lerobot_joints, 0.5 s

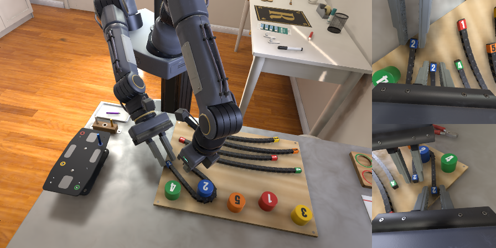R joints -55 105 7 23 30 22 122, 404 529 20, 10 83 -54, 99 -12 0, 22. L joints 32 47 -40 70 27 68 18, 364 584 14, -1 -25 -97, -100 4 0, 21. Torso joints 498. Camera 682 815 568, -54 -45 -71, -70 71 8
{"right_j1.pos": -54.6, "right_j2.pos": 105.1, "right_j3.pos": 7.0, "right_j4.pos": 22.6, "right_j5.pos": 30.0, "right_j6.pos": 21.6, "right_j7.pos": 121.6, "right_grip.pos": 20, "left_j1.pos": 31.6, "left_j2.pos": 46.7, "left_j3.pos": -40.5, "left_j4.pos": 70.0, "left_j5.pos": 26.8, "left_j6.pos": 68.0, "left_j7.pos": 17.6, "left_grip.pos": 19, "t1.pos": 498.0}

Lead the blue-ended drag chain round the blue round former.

{"right_j1.pos": -49.0, "right_j2.pos": 90.6, "right_j3.pos": 13.3, "right_j4.pos": 45.9, "right_j5.pos": 30.9, "right_j6.pos": 13.9, "right_j7.pos": 112.7, "right_grip.pos": 69, "left_j1.pos": 28.6, "left_j2.pos": 40.8, "left_j3.pos": -42.2, "left_j4.pos": 69.8, "left_j5.pos": 23.7, "left_j6.pos": 73.4, "left_j7.pos": 19.6, "left_grip.pos": 56, "t1.pos": 497.9}
